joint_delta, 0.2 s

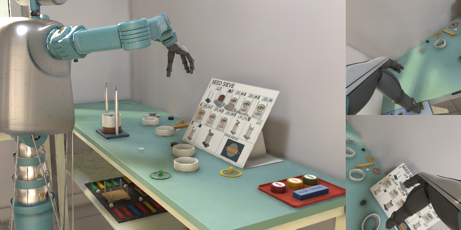R joints 136 81 -119 120 74 -65 41, 478 -375 1094, 5 -1 -100, 100 1 5, 96, tips 15 -12 123, 21 106 124, 4 106 125. L joints 119 94 -94 127 79 -74 35, 410 400 1099, 0 0 -100, -100 0 0, 96, tips 15 12 123, 24 -106 124, 7 -106 125. Torso joints 316. Base. Camera -676 -1533 1273, 68 70 -21, 72 -69 0

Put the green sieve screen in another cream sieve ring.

R499493503497522480501500t500500500i500500500 L499500500500500500500500t500500500i500500500m500500500
